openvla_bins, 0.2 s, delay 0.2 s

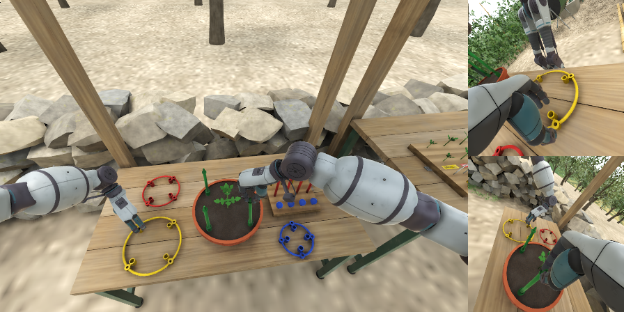R 59 151 683, 0 70 71, -93 -27 26, 0, tips 21 45 153, 25 69 155, 9 56 79. L -461 307 875, 0 70 72, -79 -44 43, 61, tips 22 -18 153, 34 -98 154, 9 -99 154. Head 3 46. Camera 908, 0 -70 -72

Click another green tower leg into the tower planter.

128 128 128 128 128 128 1 128 128 128 128 128 128 128 128 128 128 128 128 128 128 128 131 128 128 128 128 128 128 128 128 128 128 128
